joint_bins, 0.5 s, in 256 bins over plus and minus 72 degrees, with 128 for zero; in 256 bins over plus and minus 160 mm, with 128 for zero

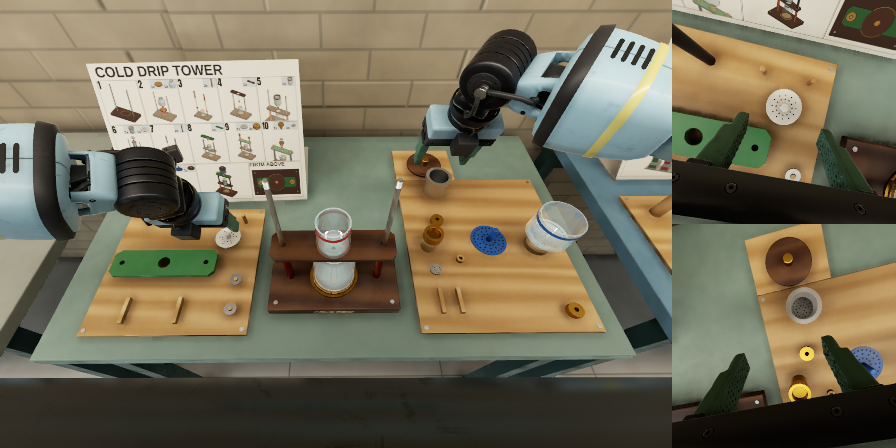R joints 111 36 -91 88 -106 76 -127, 617 -202 165, 28 1 -96, 1 -100 -1, 78. L joints 119 49 -117 114 61 -60 76, 511 236 89, 34 -1 -94, 0 -100 1, 73. Torso joints 421. Base. Head 0 55. Camera 178 0 570, 57 0 -82, 0 -100 0

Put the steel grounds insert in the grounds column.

123 128 128 113 130 122 114 180 128 128 128 128 128 128 128 169 128 128 128 128 128 128
